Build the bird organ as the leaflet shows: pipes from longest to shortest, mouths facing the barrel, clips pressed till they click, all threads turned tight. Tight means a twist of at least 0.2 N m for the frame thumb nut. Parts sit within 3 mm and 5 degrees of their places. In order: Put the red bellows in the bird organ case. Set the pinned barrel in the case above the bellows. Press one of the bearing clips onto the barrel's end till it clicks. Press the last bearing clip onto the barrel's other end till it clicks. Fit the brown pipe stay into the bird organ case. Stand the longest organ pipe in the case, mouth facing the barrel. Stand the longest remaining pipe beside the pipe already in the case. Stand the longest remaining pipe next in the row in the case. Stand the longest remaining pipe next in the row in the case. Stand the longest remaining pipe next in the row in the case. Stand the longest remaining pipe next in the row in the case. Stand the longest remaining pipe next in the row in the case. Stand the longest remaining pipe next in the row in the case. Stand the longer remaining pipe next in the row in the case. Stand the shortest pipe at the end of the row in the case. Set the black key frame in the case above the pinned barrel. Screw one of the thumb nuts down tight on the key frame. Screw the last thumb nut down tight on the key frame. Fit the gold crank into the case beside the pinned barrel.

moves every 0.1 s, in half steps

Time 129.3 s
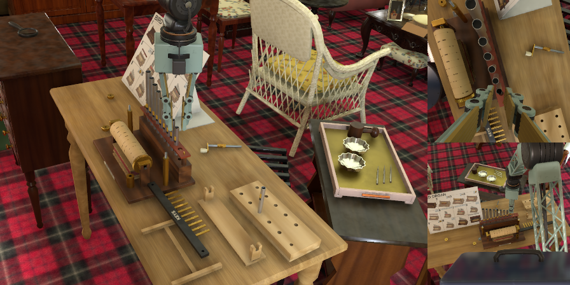C535 R486668517501600499599499511024e413496482

R547434466
R574478444
R594522433
R593536431
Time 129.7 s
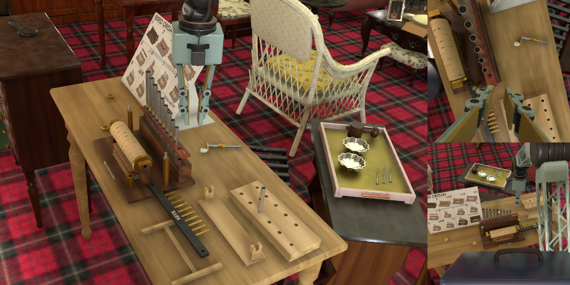C535 R499660507500600499599500511024e417497475

R592540433
R592544433501500498500
R593542431
R593542431
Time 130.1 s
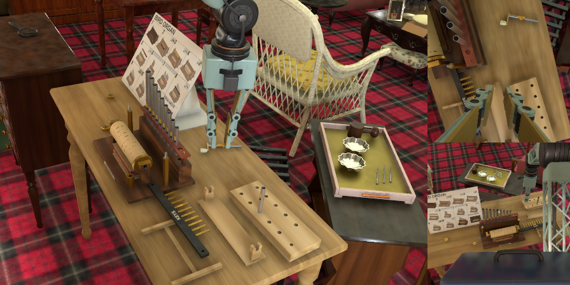C535 R517668493499600500599501511024e432508468

R593542431
R590542432499498496500
R585540435
R577536443
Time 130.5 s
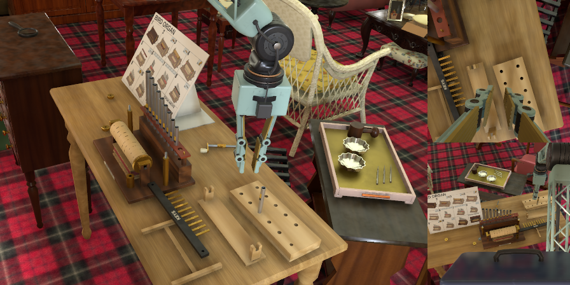C535 R536676480498600500599502512024e445521460

R556526458
R537518473
R516508488
hold
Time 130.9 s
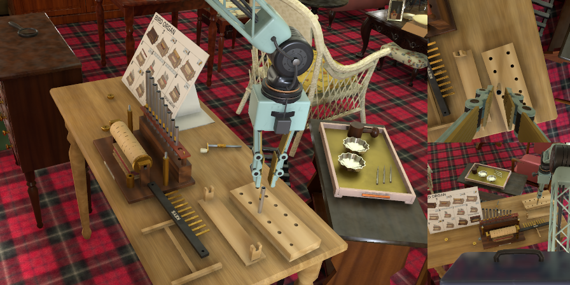C535 R544680473499600500599501512024e450528457

R500502500
hold
hold
hold
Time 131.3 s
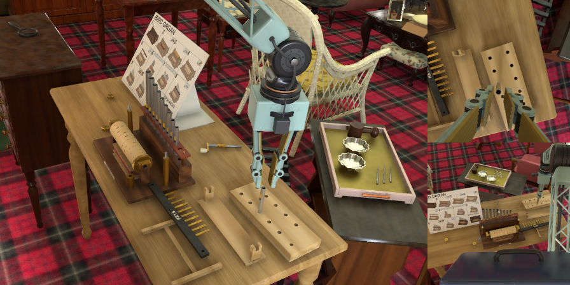C535 R544680473500600500599500512024e450527457

R501508498
R501520498
R500532500
R500538500
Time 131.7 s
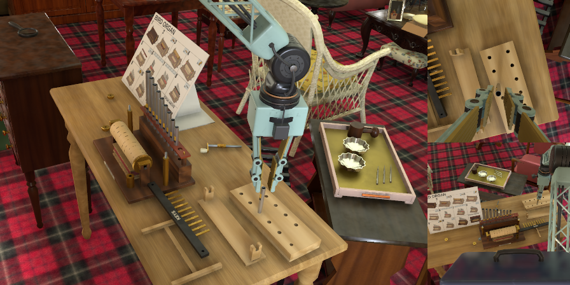C535 R544685473500600500599500512024e451529457

R500532500
R500522500500500500485
R500508500
R500506500
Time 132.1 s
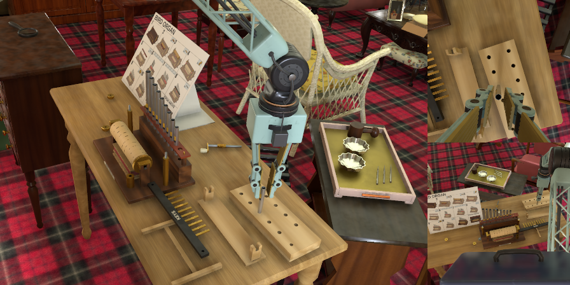C535 R544689473500600500599500512019e453532457

hold
hold
hold
R500482500
R500460500
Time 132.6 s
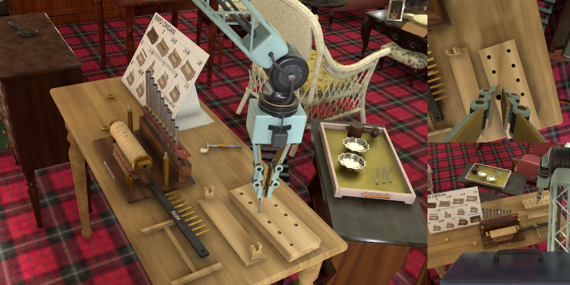C535 R544688473500600500599500512011e452532457

R495424503
R490404507
R466406524500494500500
R442424542500488500500
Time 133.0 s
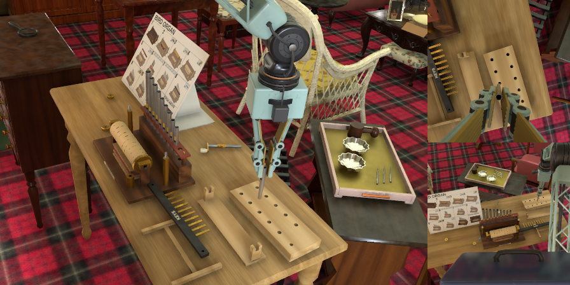C535 R541671475501600500599499514011e444520457

R421452557499484502500
R412468562499482502500
R409482565499480504500
R407482565499480504500
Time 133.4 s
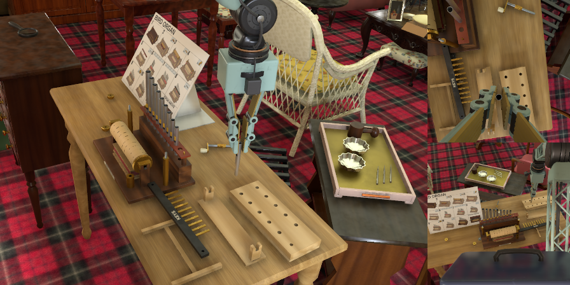C535 R524663487502600500597498526011e432507464

R407482565499480504500
R407482565501482504500
R407484565501480504500
R409488563501478504500
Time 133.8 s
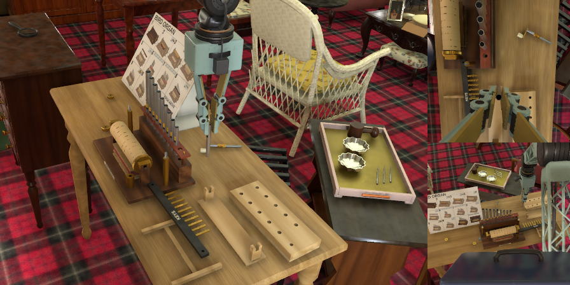C535 R505660501502600499592498539011e420497471

R417504559501480504500
R427516552501486504500
R448524537501492504500
R469520522501494504500
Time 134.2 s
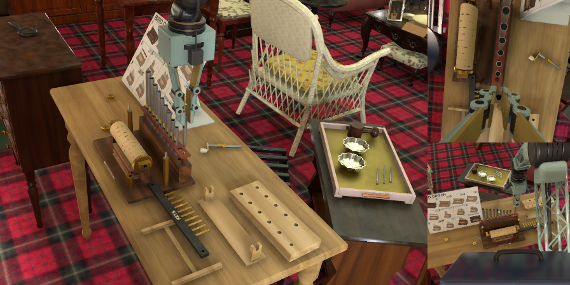C535 R490662512502600499587499549011e412494477

R487512509
hold
hold
hold
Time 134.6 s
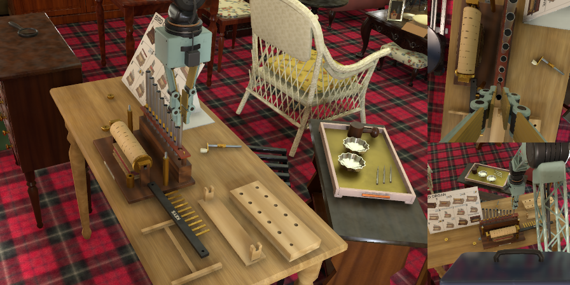C535 R488663513500600499587500550011e413494478

R500508500502502501500
R500516500
R500528500
R502532501
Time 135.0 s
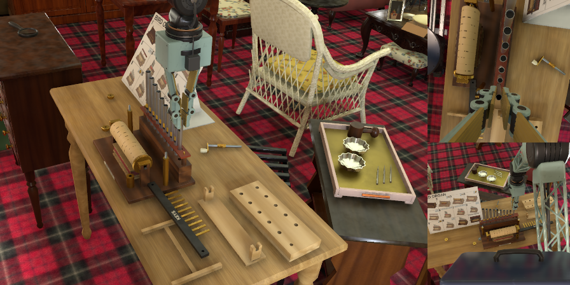C535 R488666513500600500587500549011e414496479

R500534500
R500534500
R500528500501500498500
R500522500
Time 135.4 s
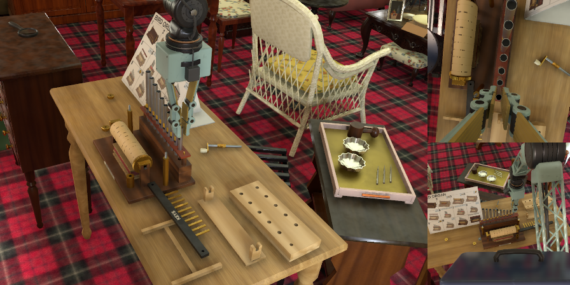C535 R488673513500600500587500549011e418499480

R498518499
R500524500
R500524500
R500518500
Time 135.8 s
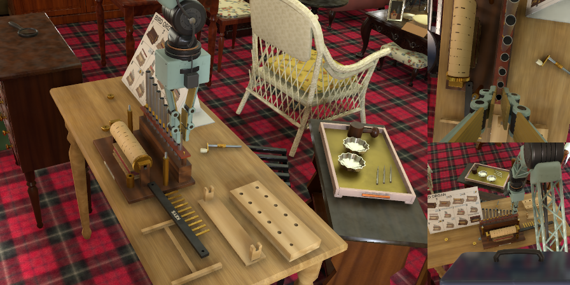C535 R488678513501600500587499549011e420502481

hold
R500502500
hold
hold
R500502500500500500512
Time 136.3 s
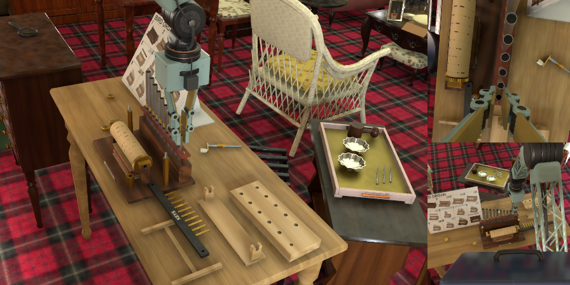C535 R488679513501600500587499549011e420502481

hold
hold
hold
R500488500
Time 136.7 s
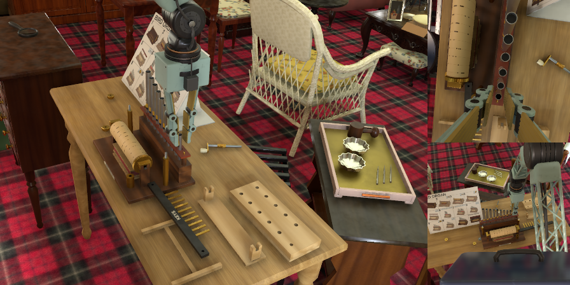C535 R488679513501600500587499549024e421502481

R502470501
R501442496
R501416490
R501418484500512500540
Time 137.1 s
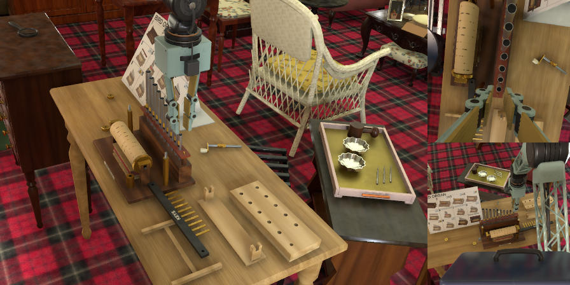C535 R488666511501600501587499549024e415496478

R503448476499534502540
R504486470499554504540
R505504468499564504540
R503510468498564501528
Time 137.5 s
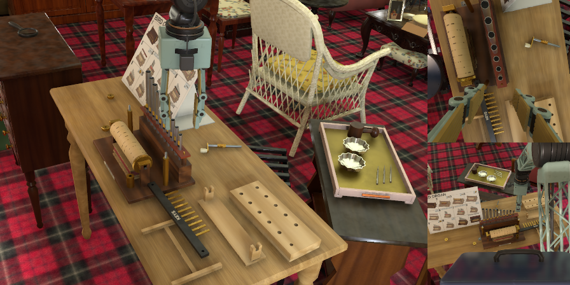C535 R489662505500600500599500512070e413493474

R504518466498564499500
R504522464498564499500
R505524460500566500500
R505528462499564502500
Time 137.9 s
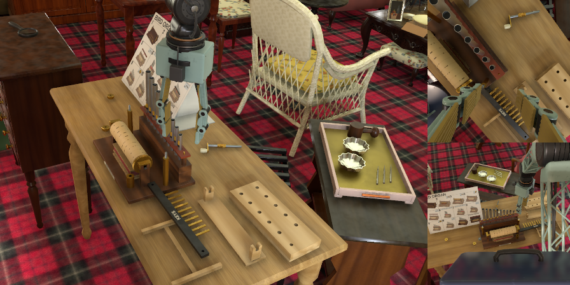C535 R490667498500600500594500466076e415494471

R505530460499564502500
R505532462498564499500
R504530466498564499500
R502528471498564499500
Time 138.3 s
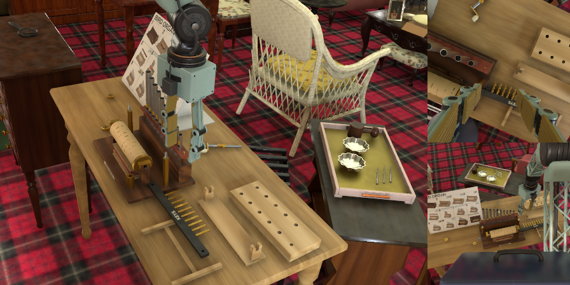C535 R491673490499600500568501427076e420497467

R506530473500564500500
R503532474500564500500
R503532474500564500500
R503534474498564499500
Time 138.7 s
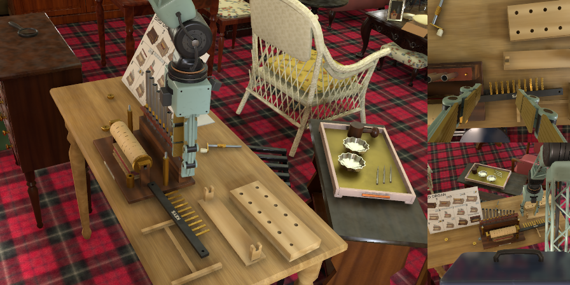C535 R492679485499600501528501404076e424500465

R503536474498564501500
R503538474500564500500
R503538474500564500500
R501536473500564500500
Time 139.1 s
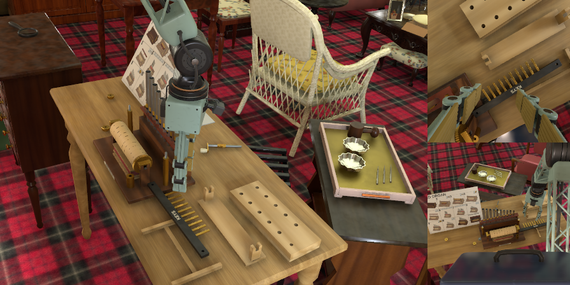C535 R492687479498600501481501402076e429504463

R503538474498564499500
R503538474498564499500
R503536476498564499500
R503536476500562500500
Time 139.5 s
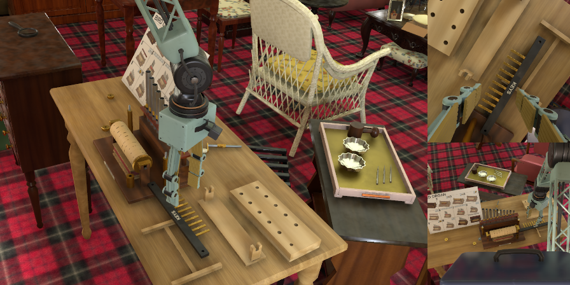C535 R493695474498600501439500421076e434509460

R503534476500560500500
R502530478500550500500
R502520486498534499500
R500510492498520499500
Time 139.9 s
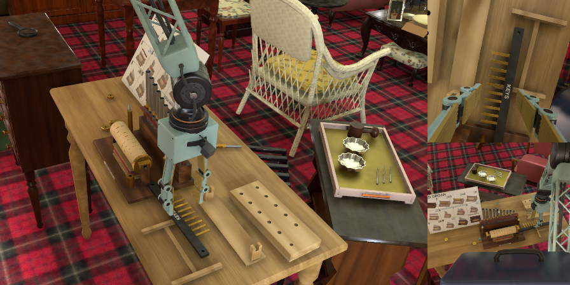C535 R493701470498600501417500444076e438513458

R501504498
hold
R500500500
hold
R500504500
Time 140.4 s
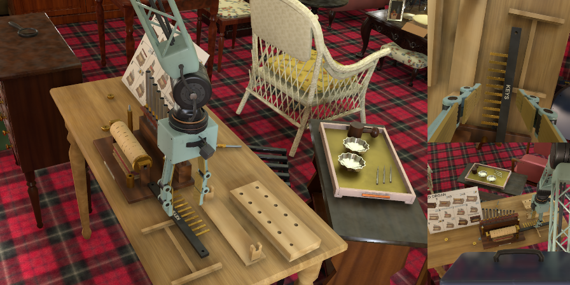C535 R493701470499600501416499446076e439513458

R500510500
R500520500
R500528500
R500528500
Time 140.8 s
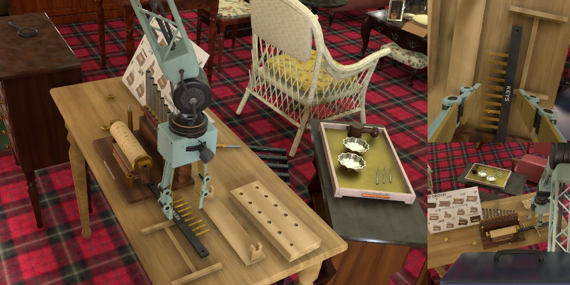C535 R493705470499600501416499446076e441516458

R498520499
R498510499501500498482
R500508500
hold
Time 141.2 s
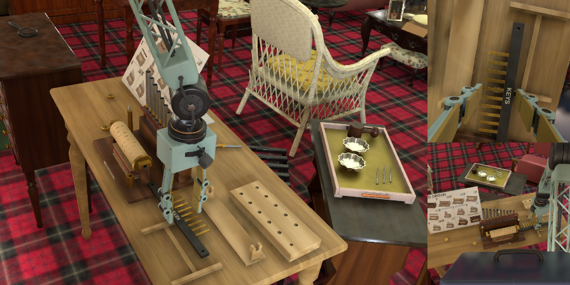C535 R493708470499600501416500446066e442518459

hold
hold
hold
R507488490
R512472480500498500500
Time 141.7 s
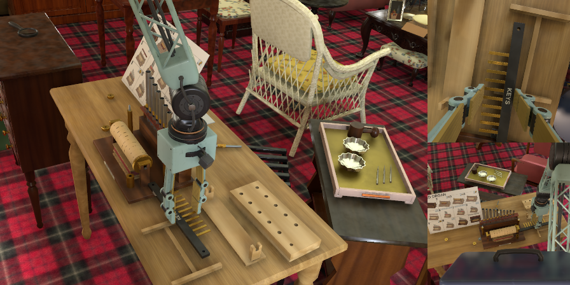C535 R494706469499600501416500446062e442517458

R511456476502486501500
R508450479500474500500
R502442486499456502500
R498434491498442501500
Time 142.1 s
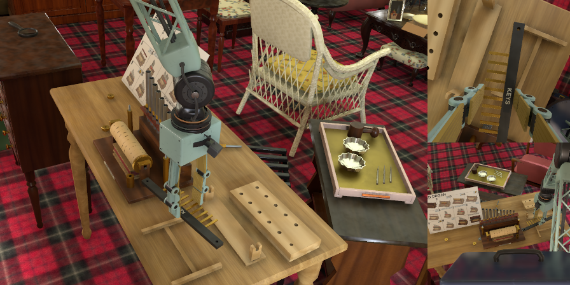C535 R495695465499600502431500427062e437511454

R496432493500434500500
R496430493500432500500
R496432493500434500500
R493434496499434502500
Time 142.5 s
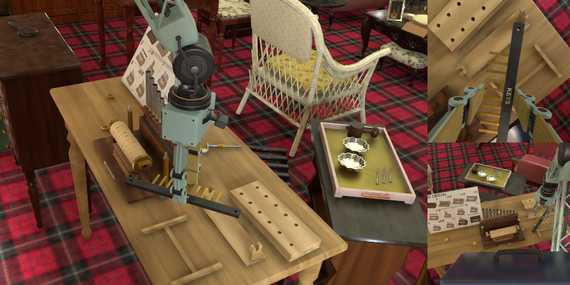C535 R494681464499600501474501403062e429501452

R490438499499434502500
R488442505499434502500
R482448512500434500500
R479452517500434500500
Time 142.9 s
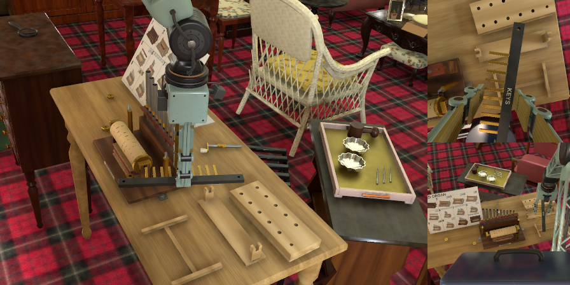C535 R491669465499600501522501403062e420494451

R473460521500434500500
R474468526499434502500
R470474531499434502500
R469478535500434500500
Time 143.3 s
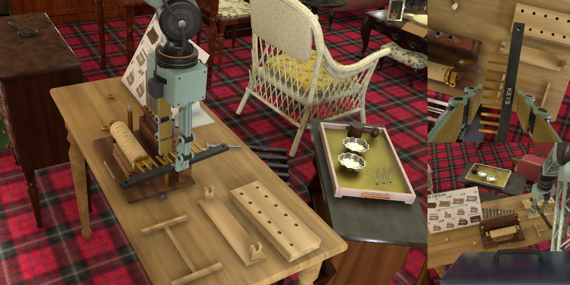C535 R485663471499600500565500424062e413488454

R463484541500434500500
R458488546502434501500
R455490549501434502500
R455490549501434502500
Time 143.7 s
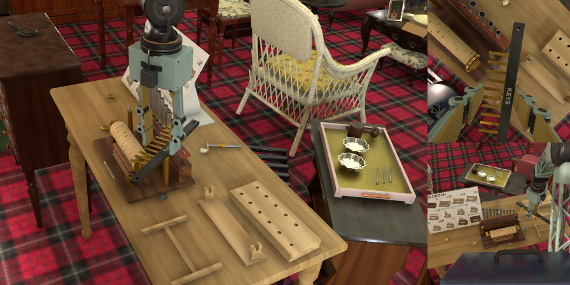C535 R477660480500600499593500463062e406484459

R456492552501434502500
R454492551501434502500
R457490550502432501500
R459494549502432501500
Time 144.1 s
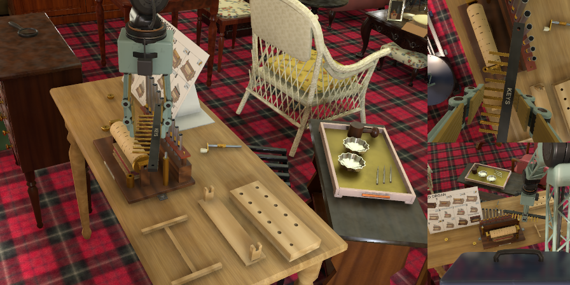C535 R468658491501600499599500512062e400481465

R466500546502434501500
R471504550501438502500
R469512566501456502500
R467524586502476501500
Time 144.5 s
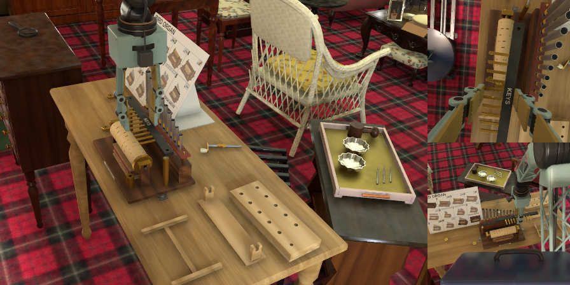C535 R461660503500600499588500548062e397481471

R473540601
R483550603
R494556594504500501500
R496558580
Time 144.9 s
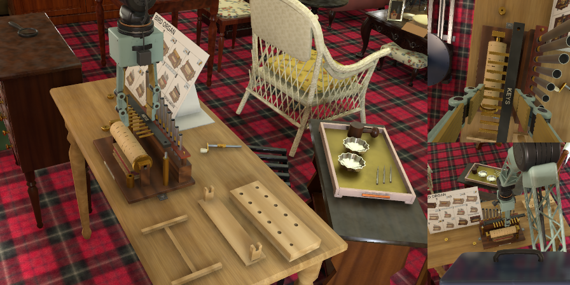C535 R458671523500600498586501550062e400488486

R498550549
R500536523
R501518504
R500506500
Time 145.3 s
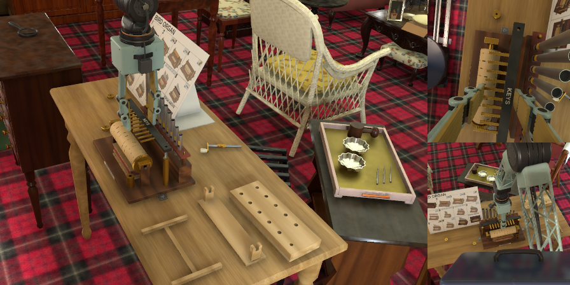C535 R457677528500600500587500550062e404494492

hold
hold
hold
R500504500
R500508500
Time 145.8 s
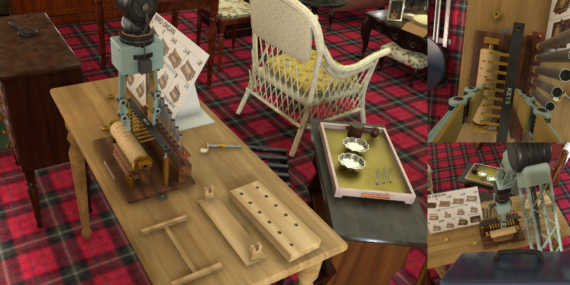C535 R457677528500600500587500550062e404494492

R502510501
R500510500
R500510500
R500510500
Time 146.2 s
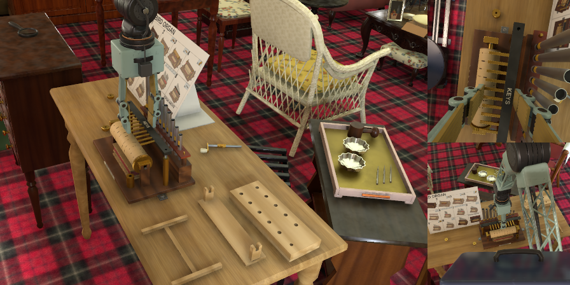C535 R458680528500600500587500550062e405495493

R500510500
R500510500
R500510500
R500508500
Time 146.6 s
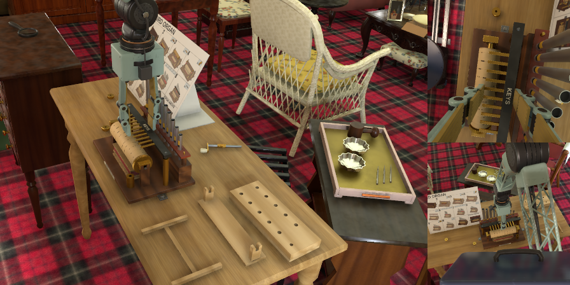C535 R458682528500600500587500550062e407496494

R500510500
R500510500
R500508500
R500506500
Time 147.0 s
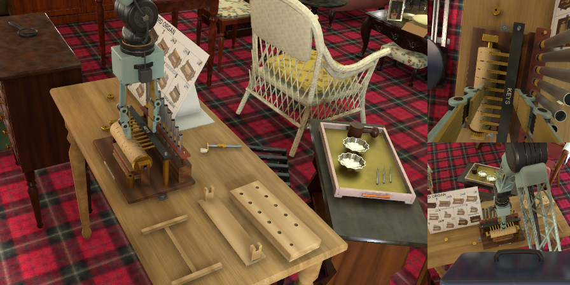C535 R458684528500600500587500550062e408498494

hold
hold
R500500500
hold
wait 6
